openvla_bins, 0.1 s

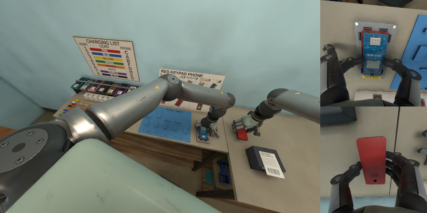R 518 152 684, 1 63 78, -98 -16 14, 50, tips 0 -35 145, 23 33 146, 0 33 146, -23 33 146. L 293 165 725, 0 64 77, -98 -17 14, 38, tips 0 29 129, 23 -93 137, 0 -27 130, -23 -85 141. Base. Head 27 50. Camera 688, 0 -64 -77

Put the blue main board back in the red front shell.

128 128 128 128 128 128 71 128 128 128 128 128 128 128 128 128 128 128 128 128 128 129 128 128 128 48 128 128 128 128 128 128 128 128 128 128 128 128 128 128 128 128 128
